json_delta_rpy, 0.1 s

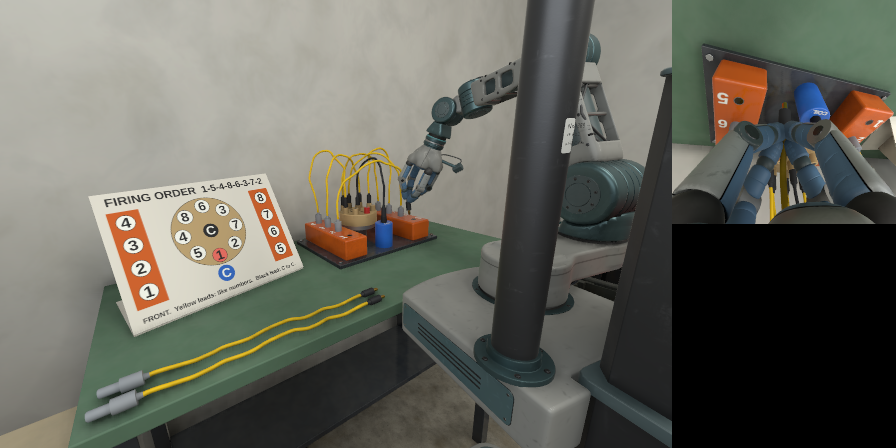R 511 -75 171, 29 26 -92, 24 91 33, 2, tips 0 -8 160, 11 0 160, 0 13 158, -14 0 158. Base. Camera -284 476 355, 90 -33 -27, -36 -93 -5

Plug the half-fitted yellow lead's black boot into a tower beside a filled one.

{"arm": {"position": {"x": 22.8, "y": 10.2, "z": 9.4}, "rotation": {"roll": 0.1, "pitch": -3.2, "yaw": 2.8}, "grip": 0.00}}
